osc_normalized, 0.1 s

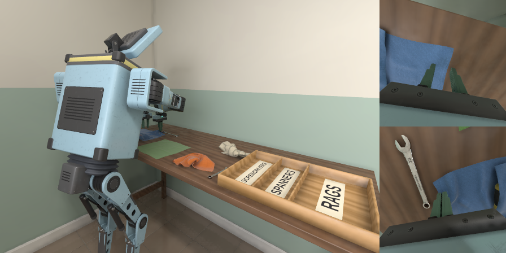R 552 27 887, 5 -1 -100, -95 30 -5, 1. L 625 228 871, 0 0 -100, 95 -31 0, 36. Base. Camera -687 -756 1246, 90 38 -22, 40 -92 2

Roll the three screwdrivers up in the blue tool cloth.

[0.000, 0.000, 0.000, 0.000, 0.000, 0.000, 1.00, 0.005, -0.004, -0.018, 0.006, 0.012, -0.002, 0.35, 0.000, 0.000, 0.000]
